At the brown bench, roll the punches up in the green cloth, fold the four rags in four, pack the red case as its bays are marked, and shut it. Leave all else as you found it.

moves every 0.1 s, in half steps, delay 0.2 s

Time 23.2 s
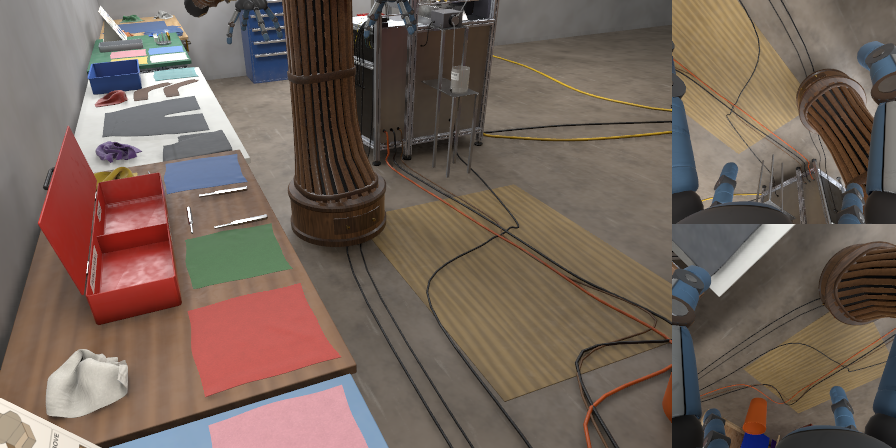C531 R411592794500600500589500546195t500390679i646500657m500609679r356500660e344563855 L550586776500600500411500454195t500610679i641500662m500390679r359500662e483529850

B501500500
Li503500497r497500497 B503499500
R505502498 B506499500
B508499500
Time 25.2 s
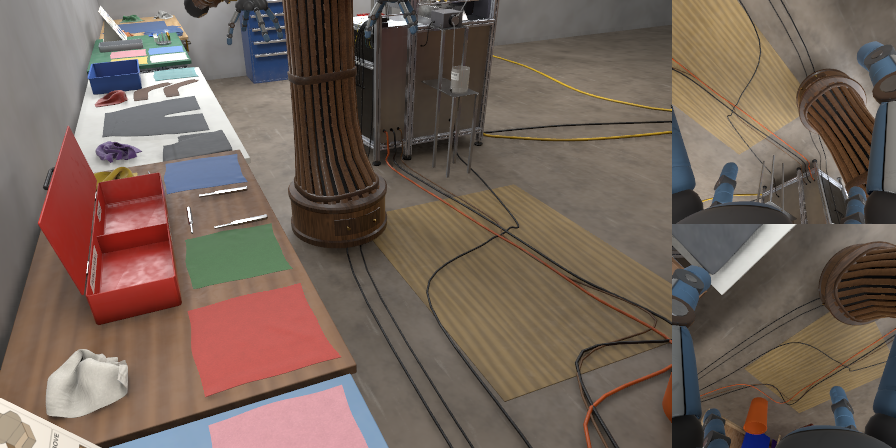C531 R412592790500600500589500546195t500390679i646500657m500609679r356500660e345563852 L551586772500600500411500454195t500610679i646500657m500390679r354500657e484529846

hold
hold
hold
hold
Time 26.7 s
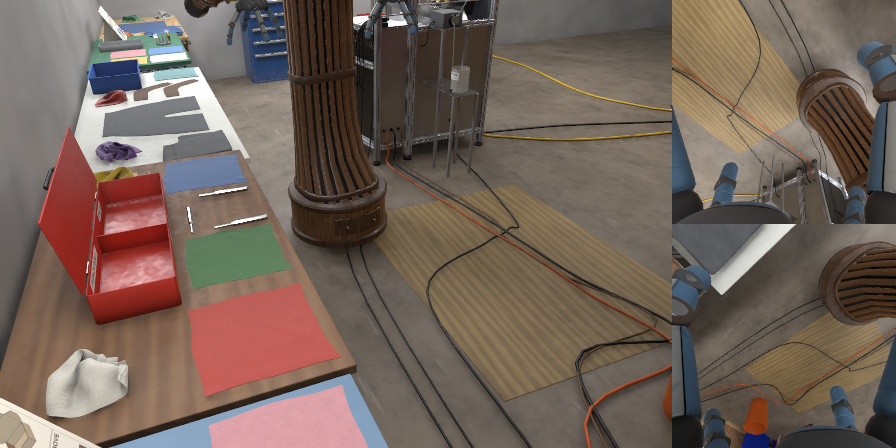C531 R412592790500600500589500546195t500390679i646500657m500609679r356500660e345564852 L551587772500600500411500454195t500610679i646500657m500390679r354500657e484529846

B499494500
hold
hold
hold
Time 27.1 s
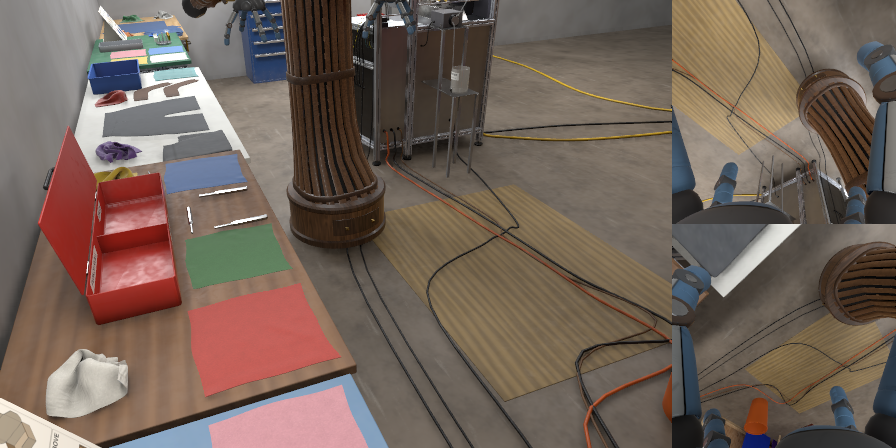C531 R409592789500600500589500546195t500390679i646500657m500609679r356500660e343564852 L548587771500600500411500454195t500610679i646500657m500390679r354500657e482529846

hold
hold
hold
R501502496
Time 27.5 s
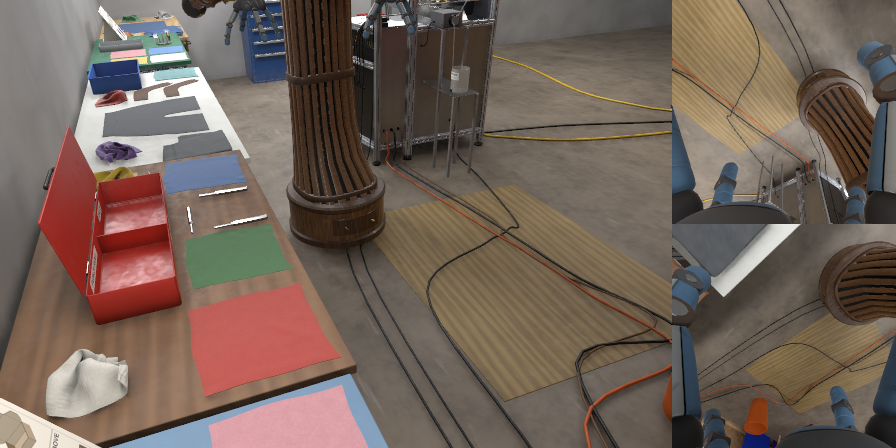C531 R410592790500600500589500546195t500390679i646500657m500609679r356500660e343564851 L549587772500600500411500454195t500610679i646500657m500390679r354500657e482529846

hold
hold
hold
hold
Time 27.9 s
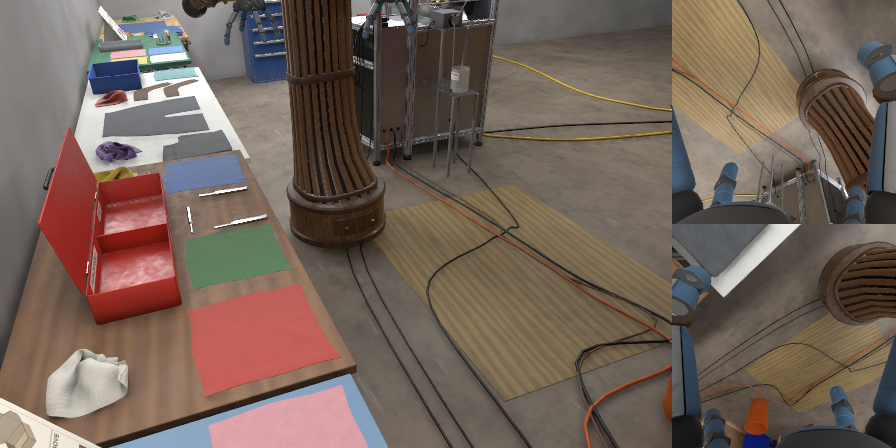C531 R410592790500600500589500546195t500390679i646500657m500609679r356500660e343564852 L549587771500600500411500454195t500610679i646500657m500390679r354500657e482529846

R504500500
hold
hold
hold
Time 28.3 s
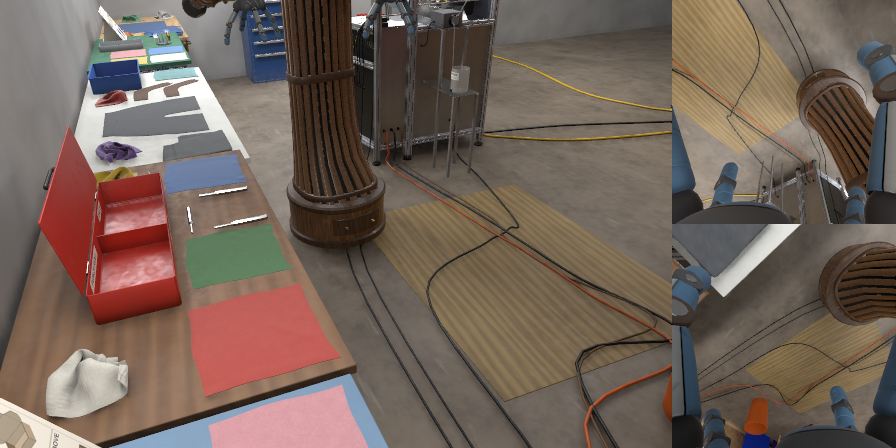C531 R410592790500600500589500546195t500390679i646500657m500609679r356500660e343563851 L549587772500600500411500454195t500610679i646500657m500390679r354500657e482529846

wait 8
R504500500
hold
hold
B502500500
B504500500
B507500500
B507500500
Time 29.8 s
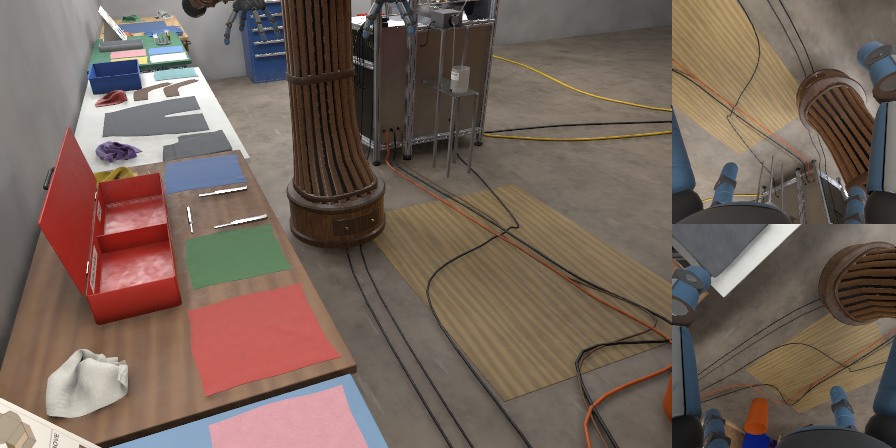C531 R410592790500600500589500546195t500390679i646500657m500609679r356500660e343563851 L549587772500600500411500454195t500610679i646500657m500390679r354500657e482529845

B505500500
hold
hold
hold
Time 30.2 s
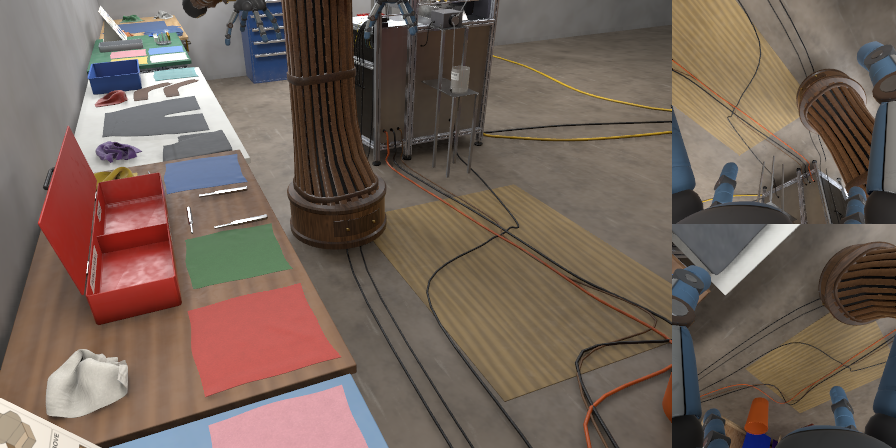C531 R411592787500600500589500546195t500390679i646500657m500609679r356500660e344563849 L551587769500600500411500454195t500610679i646500657m500390679r354500657e483529843

hold
hold
hold
hold
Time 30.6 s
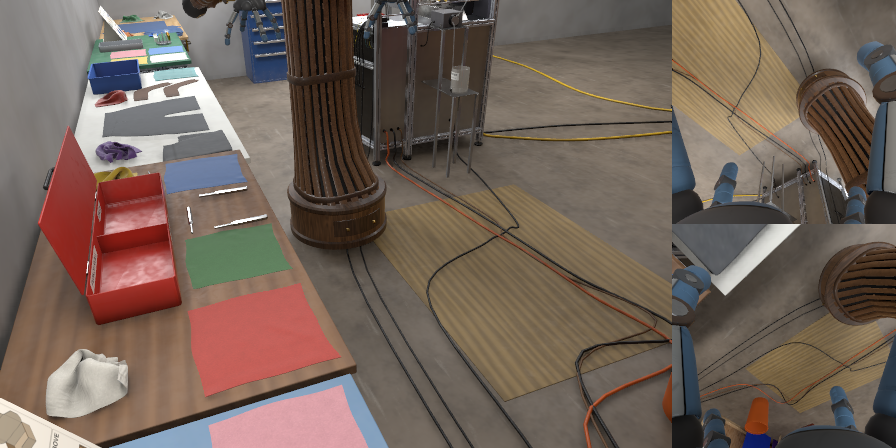C531 R411591788500600500589500546195t500390679i646500657m500609679r356500660e344563850 L550586770500600500411500454195t500610679i646500657m500390679r354500657e483529843

R504504495
hold
hold
hold
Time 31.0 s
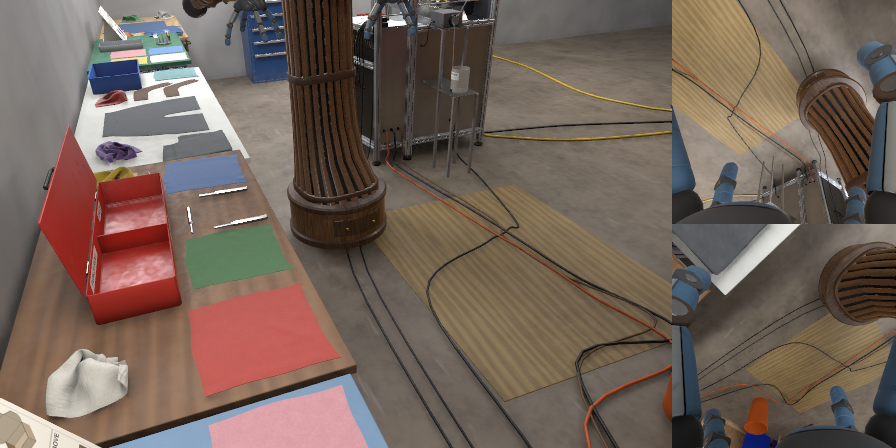C531 R411592787500600500589500546195t500390679i646500657m500609679r356500660e344563849 L550587769500600500411500454195t500610679i646500657m500390679r354500657e483529843

hold
hold
hold
hold
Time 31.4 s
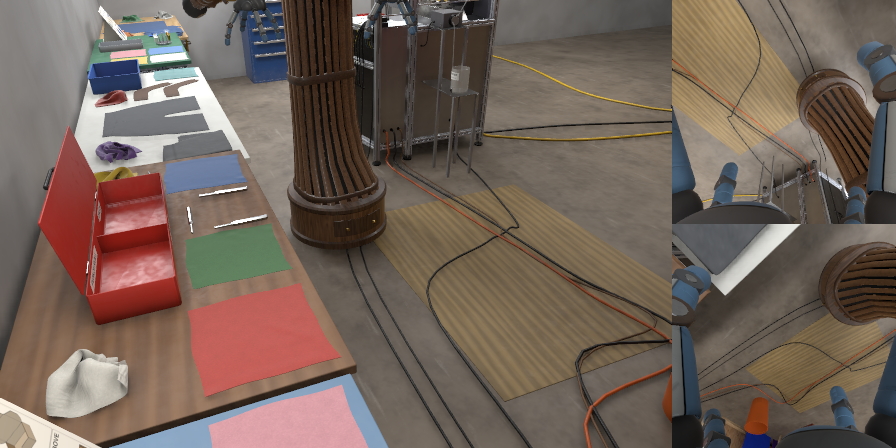C531 R411592788500600500589500546195t500390679i646500657m500609679r356500660e344563849 L550586769500600500411500454195t500610679i646500657m500390679r354500657e483529843

hold
hold
hold
hold
hold
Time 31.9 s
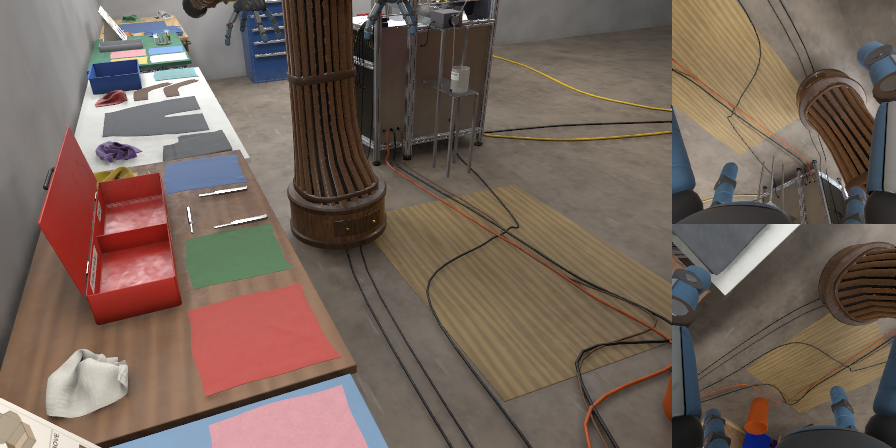C531 R411592787500600500589500546195t500390679i646500657m500609679r356500660e344564849 L550587769500600500411500454195t500610679i646500657m500390679r354500657e483529843

R504502500
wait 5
B500500498
hold
hold
hold
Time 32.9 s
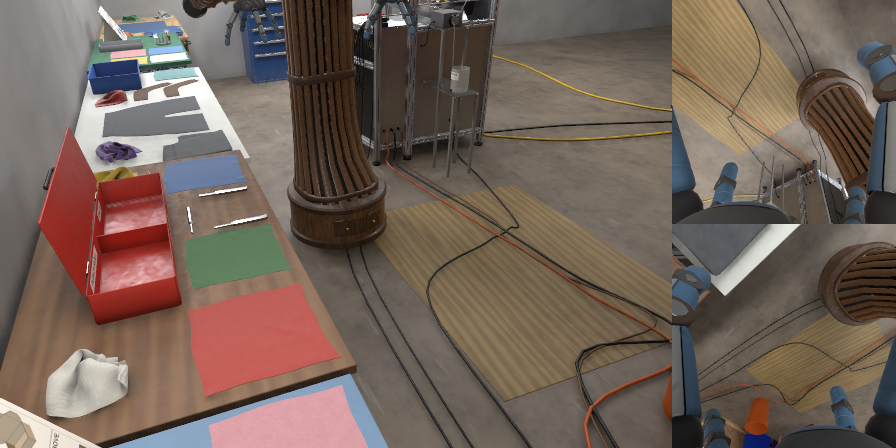C531 R410592788500600500589500545195t500390679i646500657m500609679r356500660e344564850 L550587769500600500411500455195t500610679i646500657m500390679r354500657e483529843

R505500498
hold
hold
hold
hold
hold
R504500500
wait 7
R504500500
hold
hold
hold
hold
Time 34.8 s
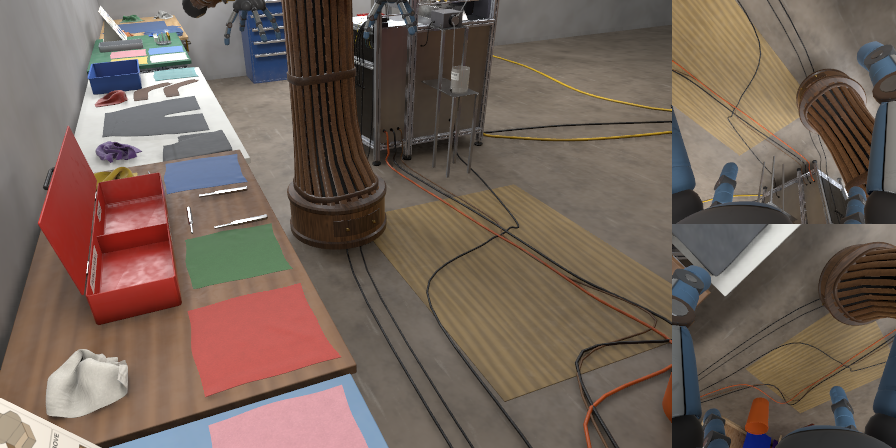C531 R410591788500600500589500545195t500390679i646500657m500609679r356500660e344563850 L550587769500600500411500455195t500610679i646500657m500390679r354500657e483529843

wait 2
L506504500
L511502500501498498500
L513502500
L513504499501498498500
L517504500501498496500e487516512
L519504501e489522511
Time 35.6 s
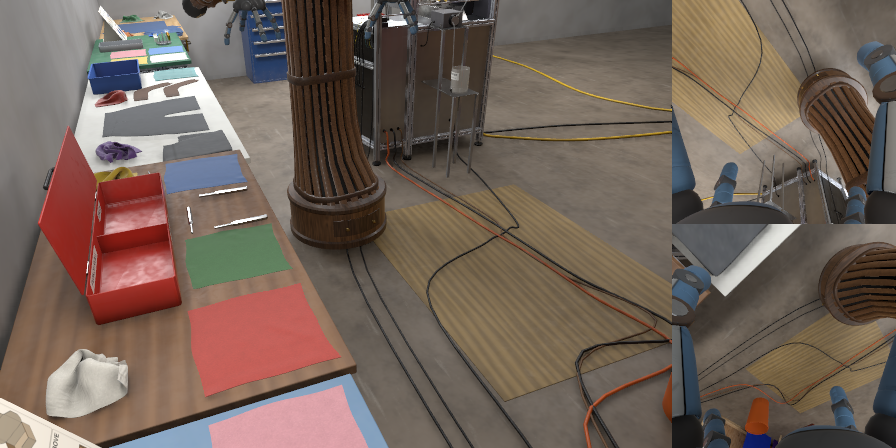C531 R410591788500600500589500545195t500390679i646500657m500609679r356500660e344563850 L551586769501600500411501454195t500610679i646500657m500390679r354500657e483529843

L521504501501498496500
L523504502501496496500
L523502502500496494500e490518509
L526502503500496494500e489524511
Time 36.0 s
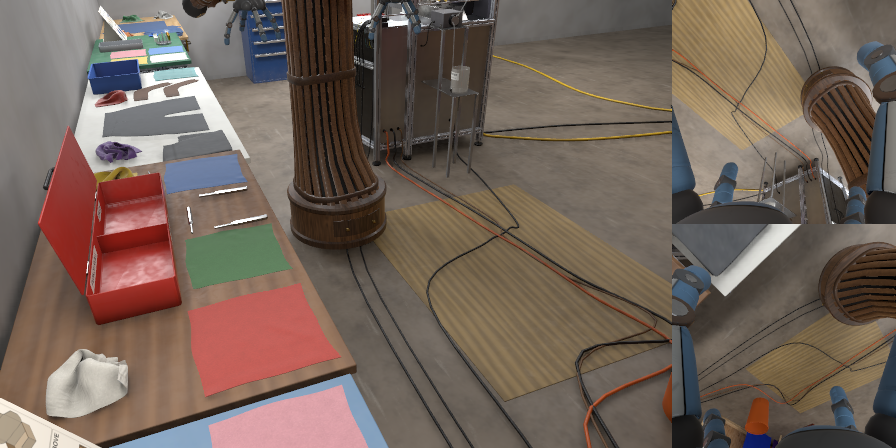C531 R410591788500600500589500545195t500390679i646500657m500609679r356500660e344563850 L555586770504600501412504452195t500610679i646500657m500390679r354500657e484532842

L528504504502496494500e492524510
L531504503503496493500e495520507
R505502498 L531504503503496493500e495524509
L532504506501496492500e497530507
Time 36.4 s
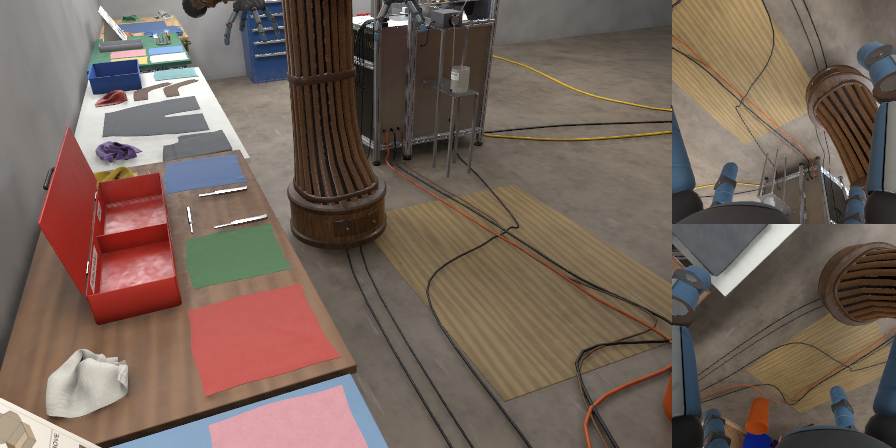C531 R410591788500600500589500545195t500390679i646500657m500609679r356500660e344563850 L560586771509600502414509450195t500610679i646500657m500390679r354500657e486536841

L532502506502496490500e494530511
L534502506504494491500e499532508
L536502507504494491500e502532507
L538504508504494491500e501534509
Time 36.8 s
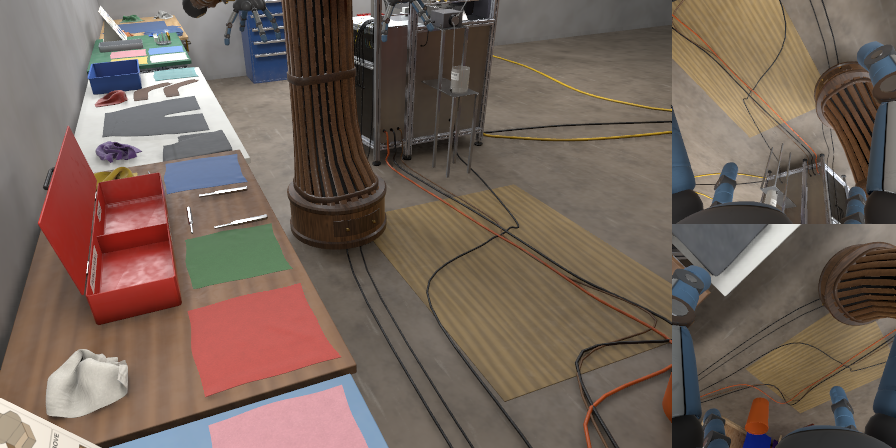C531 R410592788500600500589500545195t500390679i646500657m500609679r356500660e344563850 L566586772515599503416515447195t500610679i646500657m500390679r354500657e489542841

L536504507502494488500e498532510
L536504507502494488500e500536511
L535502509502496488500e505540510
L536502511504496489500e507542511
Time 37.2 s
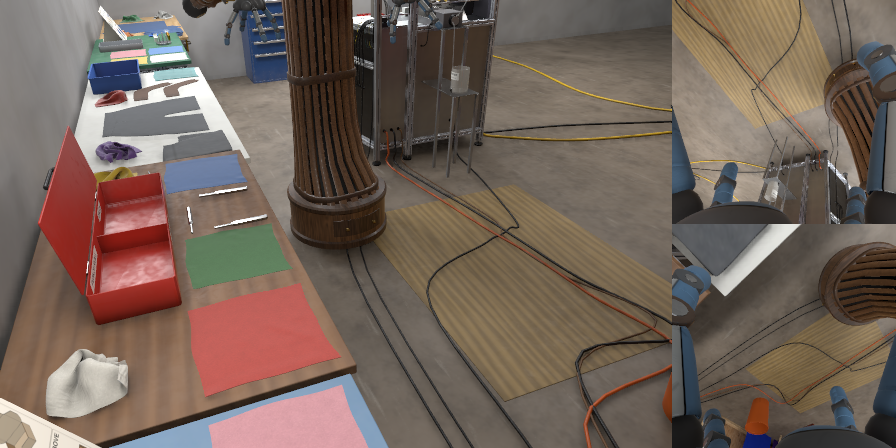C531 R410592788500600500589500545195t500390679i646500657m500609679r356500660e344563850 L574586774524597507421523444195t500610679i646500657m500390679r354500657e492549840

L535502509505494487500e507540511
L534500506503496486500e508542512
L529496502502498484500e508542514
L525490496500502483500e507542515
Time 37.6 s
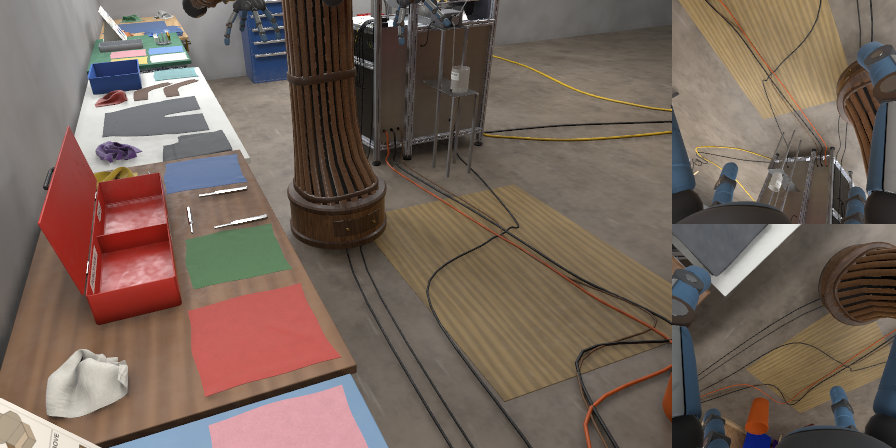C531 R410592788500600500589500545195t500390679i646500657m500609679r356500660e344563850 L581585776533594510426532441195t500610679i646500657m500390679r354500657e497558840

L517484489501506481500e507542515
L509478482499510480500e504540517
L497472473499514480500e502534518
L488470468497516480500e500530517
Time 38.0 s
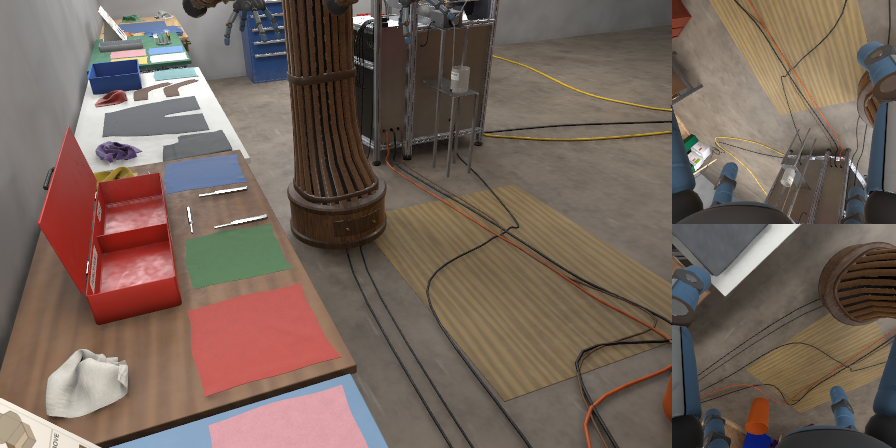C531 R410592788500600500589500545195t500390679i646500657m500609679r356500660e344563850 L586581775545589510429542443195t500610679i646500657m500390679r354500657e502567841

L483472466497518480500e497530518
L476472467499520480500e499532519
L470474467499520480500e501532520
L465480468499522480500e500532522
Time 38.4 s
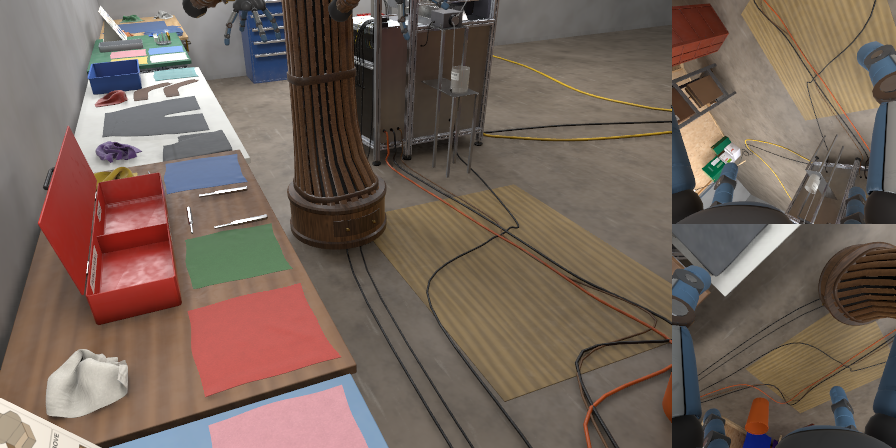C531 R410592788500600500589500545195t500390679i646500657m500609679r356500660e344563850 L582574768559581502430552451195t500610679i646500657m500390679r354500657e505574844

L459484468500522478500e500532522
L452488469501524479500e500532522
L447492472504524478500e502532522
L441498474504524478500e502530522
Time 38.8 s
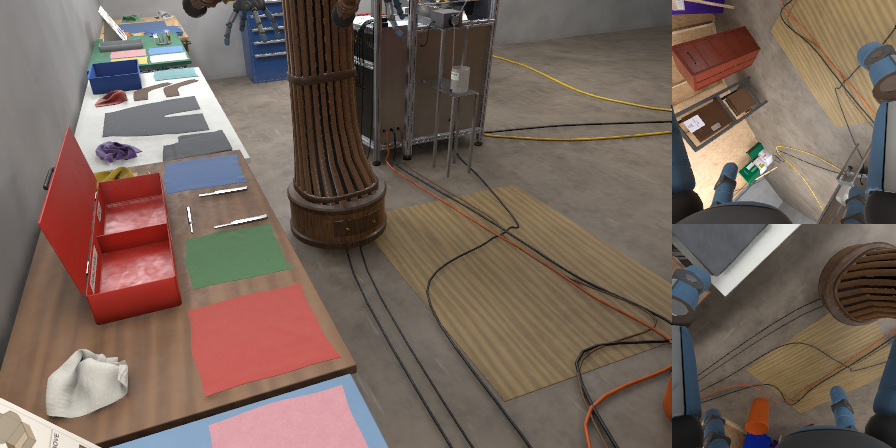C531 R410592788500600500589500545195t500390679i646500657m500609679r356500660e344563850 L573568761571570491432563463195t500610679i646500657m500390679r354500657e508581847

L436504476503526480500e504530525
L432508477503528480500e504530525
L429514478504528482500e507528522
L429518478503530486500e508526518
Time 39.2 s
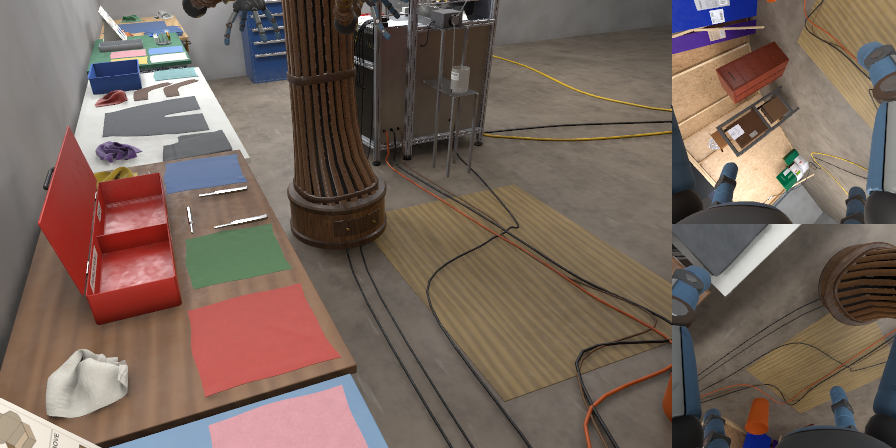C531 R410592788500600500589500545195t500390679i646500657m500609679r356500660e344563850 L559567755578558478438575477195t500610679i646500657m500390679r354500657e511589852

L432518477504534491500e513524516
L440520473503538499500e520520510
L457516473499536508500e526514503
L471508474498534516500e527508495
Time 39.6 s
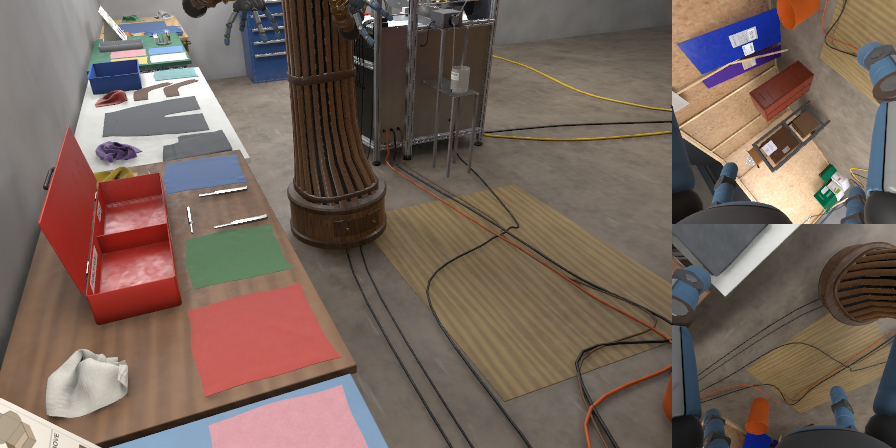C531 R410592788500600500589500545195t500390679i646500657m500609679r356500660e344563850 L543569750577551461443582494195t500610679i646500657m500390679r354500657e515596856

L479502477497534520500e528504493
L480496480496534522500e529502492
L477492483497534520500e529502492
L473492488495534519500e528502493
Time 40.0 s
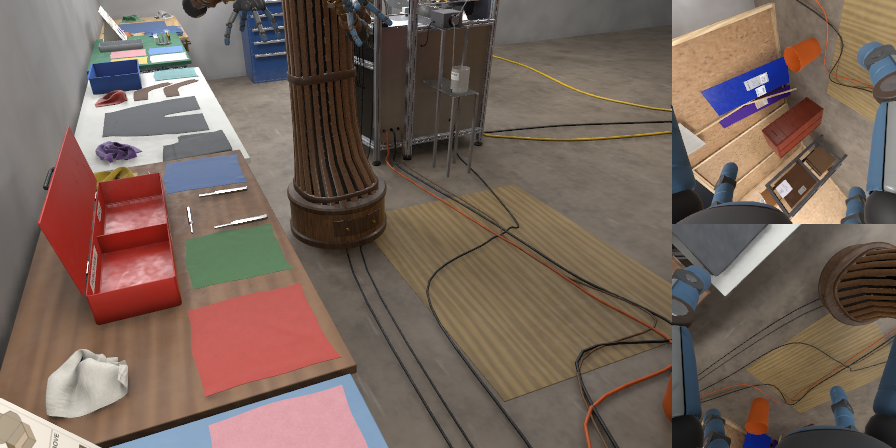C531 R410591788500600500589500546195t500390679i646500657m500609679r356500660e344563850 L534571744558557442435575509195t500610679i646500657m500390679r354500657e524600857

L469492493496536518500e529504496
L468496499497536518500e533506497
L470504501498534516500e537508499
L475514504498534516500e541510505
